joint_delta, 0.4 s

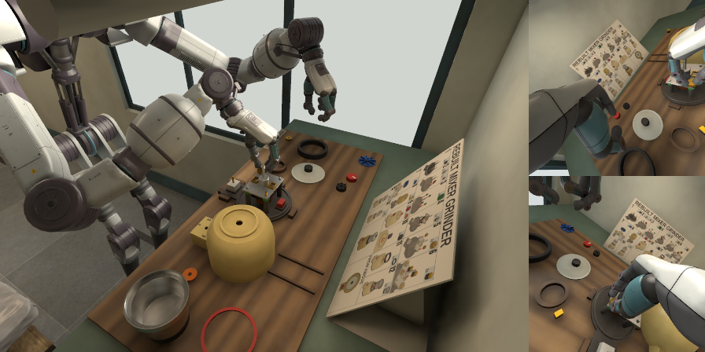R joints 65 17 -58 110 19 -98 58, 665 88 126, 1 0 -100, 100 7 1, 6, tips 21 45 153, 33 70 155, 9 72 155. L joints 53 39 -15 102 54 -87 -5, 740 303 196, 0 0 -100, -87 50 1, 13, tips 24 -35 133, 26 -82 136, 9 -55 92. Torso joints 518. Base. Camera 1026 -507 629, -40 67 -62, 87 50 -2

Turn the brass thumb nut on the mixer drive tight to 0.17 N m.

R503502504504510494493512t500492500i500508500m500506500 L501500500501500499501501t500500500i500499500m500500500 B500500500
